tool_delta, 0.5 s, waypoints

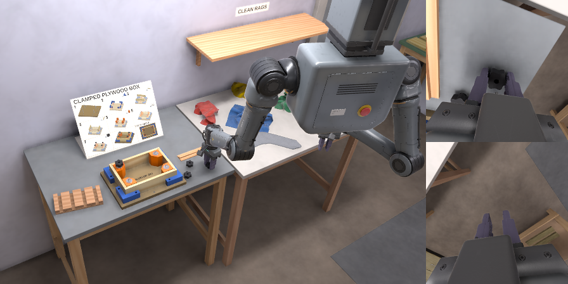R 613 1192 1431, 0 100 0, 100 0 -2, 22. L 101 1398 1489, 0 100 0, 65 0 -76, 33. Base. Camera 1420, 5 64 76, 100 -8 0

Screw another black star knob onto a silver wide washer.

R500500500 L487489430500500470467 B500500500
